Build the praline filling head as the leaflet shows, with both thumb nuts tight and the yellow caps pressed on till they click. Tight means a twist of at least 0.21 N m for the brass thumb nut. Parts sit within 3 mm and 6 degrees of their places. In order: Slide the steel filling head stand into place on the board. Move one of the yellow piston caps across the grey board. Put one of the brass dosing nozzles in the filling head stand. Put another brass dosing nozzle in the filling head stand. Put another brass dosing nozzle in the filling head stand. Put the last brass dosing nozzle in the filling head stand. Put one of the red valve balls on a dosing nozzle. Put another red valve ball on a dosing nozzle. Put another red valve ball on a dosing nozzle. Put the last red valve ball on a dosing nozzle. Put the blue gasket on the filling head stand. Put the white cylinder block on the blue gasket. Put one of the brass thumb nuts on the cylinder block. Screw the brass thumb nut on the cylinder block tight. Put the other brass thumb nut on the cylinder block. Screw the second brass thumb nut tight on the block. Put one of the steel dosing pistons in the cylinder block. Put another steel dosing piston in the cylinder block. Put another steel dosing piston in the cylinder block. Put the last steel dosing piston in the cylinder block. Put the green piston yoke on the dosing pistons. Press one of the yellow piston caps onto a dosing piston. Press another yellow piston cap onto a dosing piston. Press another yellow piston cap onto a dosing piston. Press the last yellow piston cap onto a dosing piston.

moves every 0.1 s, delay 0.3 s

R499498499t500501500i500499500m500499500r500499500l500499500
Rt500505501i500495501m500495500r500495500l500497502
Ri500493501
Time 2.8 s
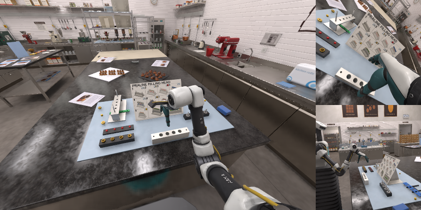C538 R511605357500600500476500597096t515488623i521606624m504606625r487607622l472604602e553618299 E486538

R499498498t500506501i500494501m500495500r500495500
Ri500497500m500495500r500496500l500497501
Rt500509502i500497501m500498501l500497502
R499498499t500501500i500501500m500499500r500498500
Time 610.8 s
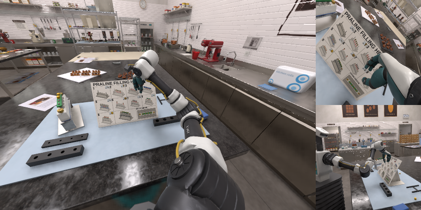C536 R474579399500600500443500582028t515526625i524568625m506568625r490540566l479539559e543581344 E442534

B486482494
B489486495
B493491496
B496495498
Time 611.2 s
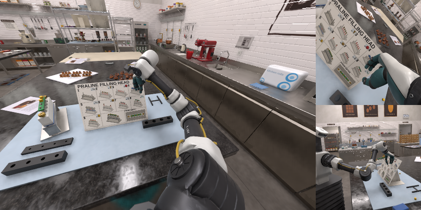C536 R474578398500600500443500582028t515526625i524568625m506568625r490540566l479539559e541581344 E442534

hold
hold
hold
hold
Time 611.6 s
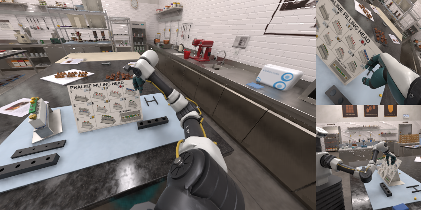C536 R474578398500600500443499582028t515526625i524568625m506568625r490540566l479539559e540581344 E442534

hold
hold
hold
hold
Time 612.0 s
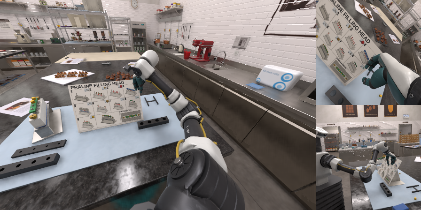C536 R474578399500600500443500582028t515526625i524568625m506568625r490540566l479539559e541581344 E442534

R504492502500503500500
R511488507500506500500
R520489515500510500500
R528494521500514500500
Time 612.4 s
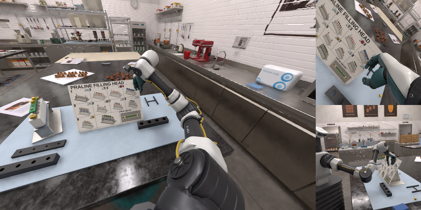C536 R475578399500600500444500583028t515526625i524568625m506568625r490540566l479539559e540581344 E442534

R535497526500518500500
R538498528500520500500
R540498529500521500500
R539498529501521500500
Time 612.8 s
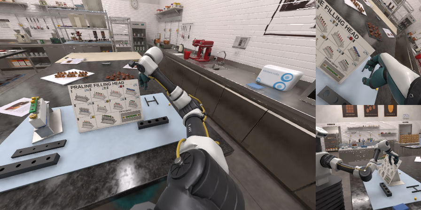C536 R483576406500600500457500590028t515526625i524568625m506568625r490540566l479539559e544577344 E442534

R539498530501521500500
R538500530500521500500
R538504530500521499500
R538509529500521499500
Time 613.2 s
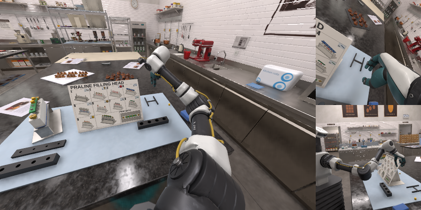C536 R501575420499600500488500599028t515526625i524568625m506568625r490540566l479539559e549571344 E442534

R538517528500520499500
R537526527501520499500
R533537524501518499500
R528544521501515499500
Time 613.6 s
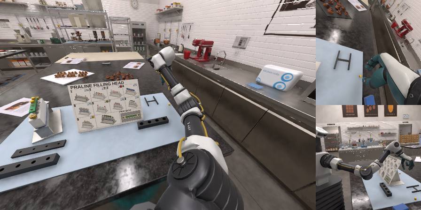C536 R517579432499600499516501599028t515526625i524568625m506568625r490540566l479539559e539575345 E442534

R523550516500512499500
R517553511501509499500
R511553507501506500500
R507551504501504500500
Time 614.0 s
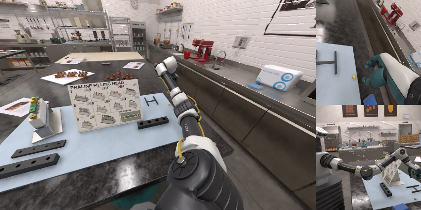C536 R529596441500600499538501593028t515526625i524568625m506568625r490540566l479539559e537579345 E442534

R504543501
R501535499500501500500
R501524498500501500500
R500516498
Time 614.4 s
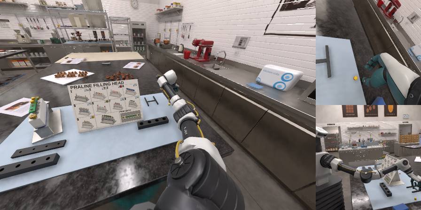C536 R532617444500600500543500590028t515526625i524568625m506568625r490540566l479539559e537585343 E442534

R500508497
hold
hold
hold
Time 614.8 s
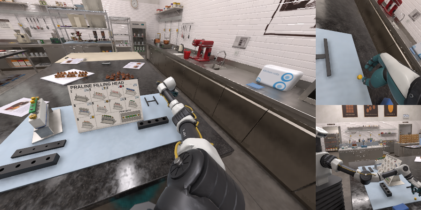C536 R533625445500600499544501590028t515526625i524568625m506568625r490540566l479539559e536588342 E442534

hold
R501497498
hold
R500498498
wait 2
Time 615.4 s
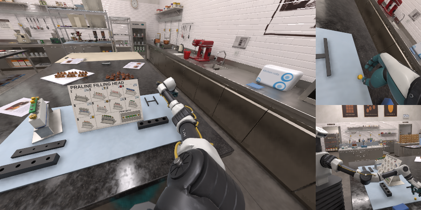C536 R533625445500600500544500590028t515526625i524568625m506568625r490540566l479539559e536588342 E442534

hold
R498508495
R496518493
R496523494
R499518496501500500500t500506500i499495500m500495500
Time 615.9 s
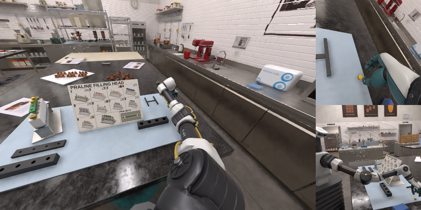C536 R533625445500600500544500590028t515526625i524568625m506568625r490540566l479539559e536588342 E442534

R500512497
R500505498t500506500i500495500m500495500
R500500498t500506500i500495500m500495500
Rt500506500i500495500m500495500
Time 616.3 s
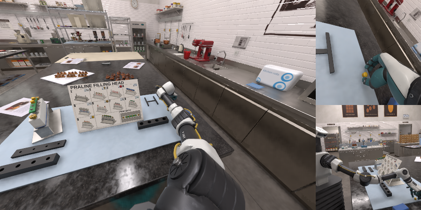C536 R532634444500600500544500590022t515529625i524566626m506566625r490540566l479539559e536592340 E442534

Rt500506500i500494500m500495500
Rt500501499i500494500m500500499
hold
Rt501512497i499497499m500494498r500500499
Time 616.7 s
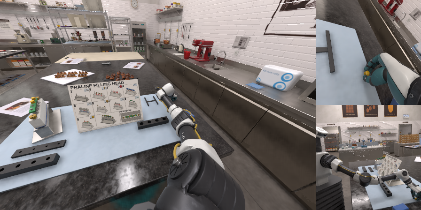C536 R531635444500600500544500590012t515534625i524560626m506561626r490540566l479539559e535592341 E442534

Rt502519494i499495497m500491497r500500497l500500498
Rt502519494m500491497l501500497
Rt501516494i499494497r500500497
R500493497t501516495m499490496r500500497l501501497
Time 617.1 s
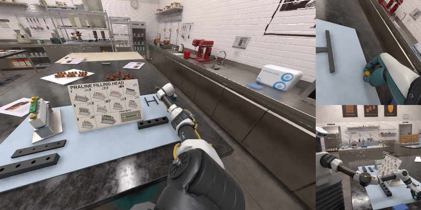C536 R531635444500600500544500590009t515535625i524557626m506561626r490540565l479539559e535592341 E442534

R500484497i498493498r500500497
R500472497
R500461497t502517494m500489495r500500497l500500498
R499452496i498492497l500500498
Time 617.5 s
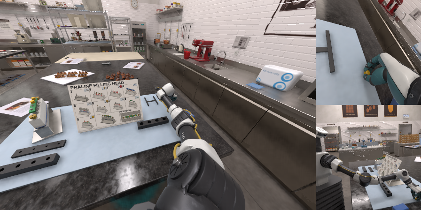C536 R531634444500600500544500590007t515537625i524557625m506561626r490540561l479540555e536591341 E442534

R498445496r500501498l500500498
R496442496500499500500t501518494l500501498
R494441495500498500500t501518493r499501499
R492443494t501519493r499501499
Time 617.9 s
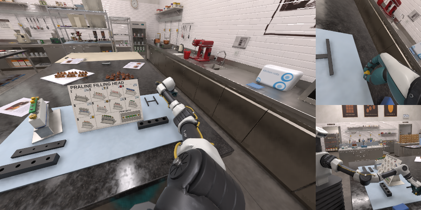C536 R531619444500600501544499590007t515537625i524557625m506561626r491540558l479540553e538586343 E442534

R490444493500498500500i498492497m500488495l500501499
R487444493500497500500t502519493r500501499
R485445492500496500500t502520492i498491496r500502499
R481447491500495500500t502521492m499487494
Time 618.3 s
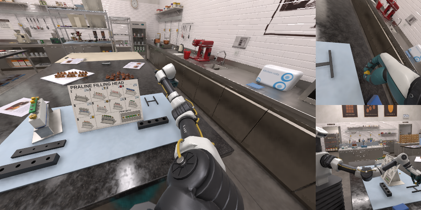C536 R529599443500600501543499590007t515537625i524556625m506561626r490541557l479541551e534580345 E442534

R477449489500494499500
R471452487500493499500
R466455486500493500500
R462461484500491500500
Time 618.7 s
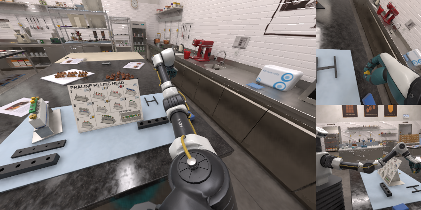C536 R522575440499600501537500593007t515537625i524556625m507561626r490543556l478542551e517568349 E442534

R458468483500490500500
R454476481500489500500
R450483480500488500500
R449490480500488500500
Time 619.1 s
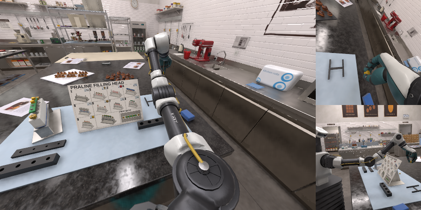C536 R508559435500600500526500597007t515537625i524556625m506561626r490543556l478542551e505558347 E442534

R448495480500488500500
R448498480500488501500
R448499479500487501500
R448498479500487500500
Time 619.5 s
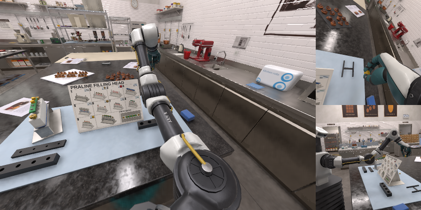C536 R488553428500600500510500599007t515537625i524556625m506561626r490543556l478542551e494558344 E442534

R447498479500487500500
R451498481500488501500
R456499483500490501500
R467502486500492500500
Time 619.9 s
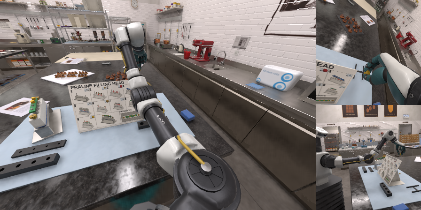C536 R469553422500600500495500600007t515537625i524556625m506561626r490543556l478542551e487559341 E442534

R476507490500494500500
R487508494
R495504496500499501500
hold
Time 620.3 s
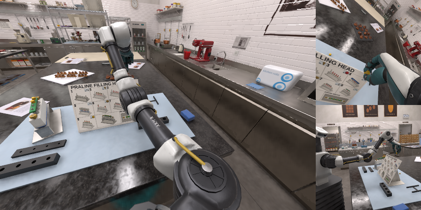C536 R450554415500600500479500598007t515537625i524556625m506561626r490543556l478542551e478559336 E442534

hold
hold
B501501501
B506507509
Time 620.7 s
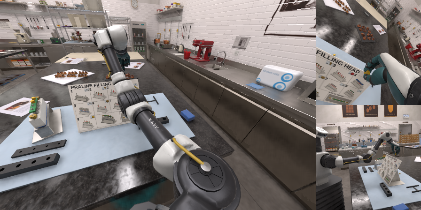C536 R448556414499600500478500597007t515537625i524556625m506561626r490543556l478542551e477561336 E442534

B515519523
B525531538
B531539547
R490499497 B532540548
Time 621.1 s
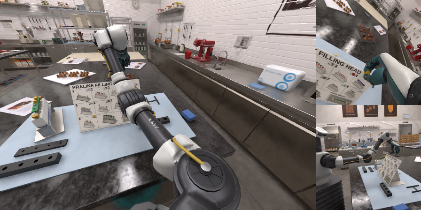C536 R447556414498600500478500598007t515537625i524556625m506561626r490543556l478542551e474561335 E442534

R499499500500500499500 B528535541
B519523527
B509511513
B508505511
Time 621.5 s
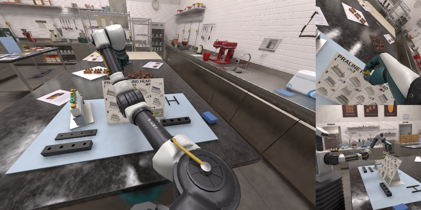C536 R447556414500600500477500597007t515537625i524556625m506561626r490543556l478542551e480560336 E442534

B516509520
B527516532
B534521539
B537523543
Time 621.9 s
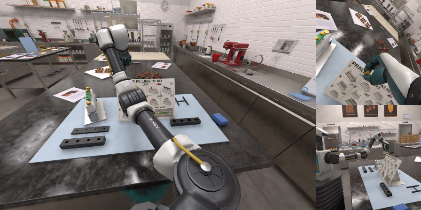C536 R449555415499600500478499598007t515537625i524556625m506561626r490543556l478542551e478561337 E442534

B535522541
B530518535
B520512523
B509505511
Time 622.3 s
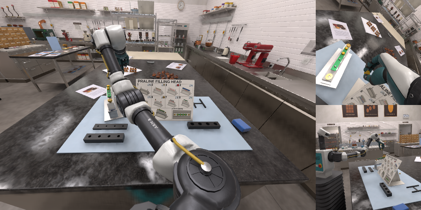C536 R447557414500600500477500597007t515537625i524556625m506561626r490543556l478542551e479560335 E442534

Rt503520492m499486493
hold
hold
hold
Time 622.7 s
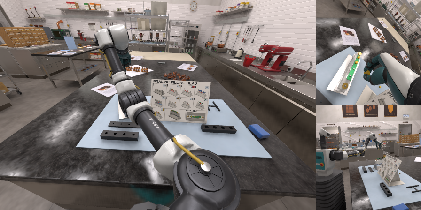C536 R450556414500600500478500597006t515537625i524556625m506561626r490543556l478542551e479561336 E442534

hold
hold
hold
Rt500520492m500487494
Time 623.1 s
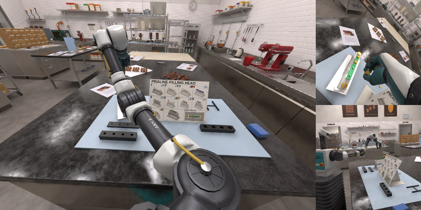C536 R448556414499600500478500597006t517537625i524556625m505560625r490543556l478542551e477560336 E442534

hold
hold
R497502501500498500500
R495508505500496500500
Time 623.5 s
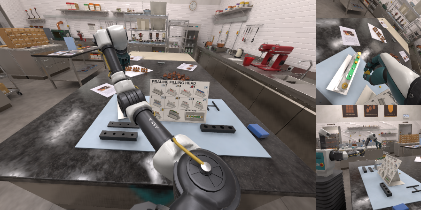C536 R448556414499600500478500597006t516537625i524556625m505560625r490543556l478542551e477560336 E442534

R493518509500493500500
R491528512500491500500
R490535514501490500500
R490539514501490500500
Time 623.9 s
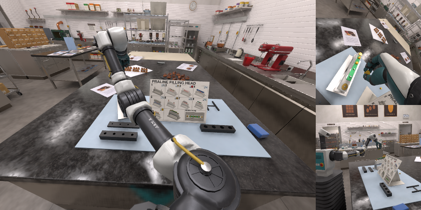C536 R446560417500600500473500596006t516537625i524556625m506560625r490543556l478542551e478561337 E442534

R491538512501491500500
R491536510500492500500
R493531508500494500500
R495525506500496500500
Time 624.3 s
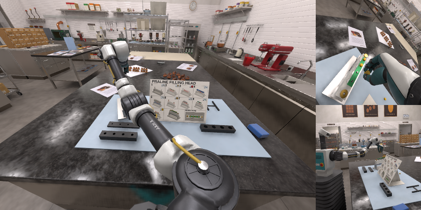C536 R442576423500600500460500592006t516537625i524556625m506560625r490543556l478542551e480566337 E442534

R497518503501497501500
R499511500t499520493
R501505498
R501500498
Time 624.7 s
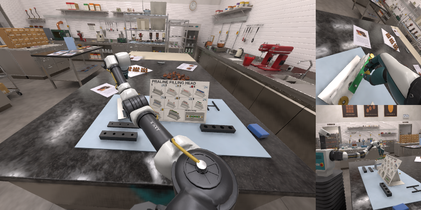C536 R440586426500600499454501589006t516537625i524556625m506560625r490543556l478542551e481568337 E442534

hold
hold
hold
R500501496t502521492
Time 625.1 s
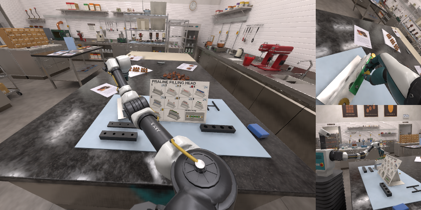C536 R439589426500600500453500588006t514536625i524555624m506560625r490543556l478542551e482570337 E442534

R500503495
R500504496
R500503497
R500503498
R501503498
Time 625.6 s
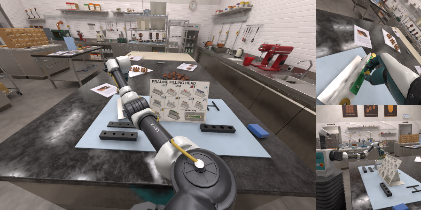C536 R439590426500600500453500588006t515537625i524555624m506560625r490543556l478542551e482572337 E442534

R501501498
hold
hold
hold
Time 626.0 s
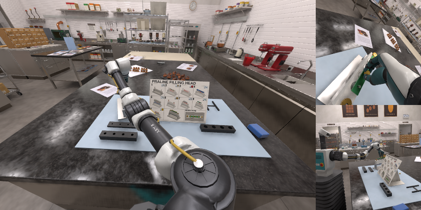C536 R439592426500600500453500588006t515537625i524555624m506560625r490543556l478542551e482573337 E442534

hold
R500499499
hold
hold
